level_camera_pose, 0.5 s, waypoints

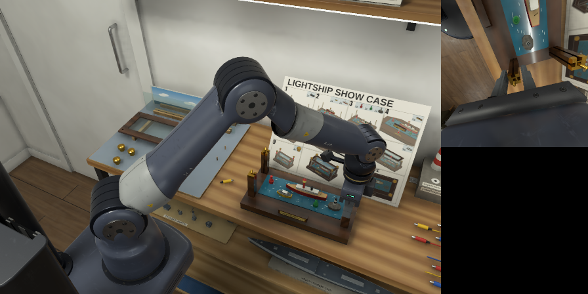R 288 779 625, 0 100 0, 45 0 89, 30. Base. Camera 877, -4 66 75, 100 6 0
R572695406500600500545500589030 B500500500

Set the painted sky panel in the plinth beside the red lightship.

R572678406500600500545500589030
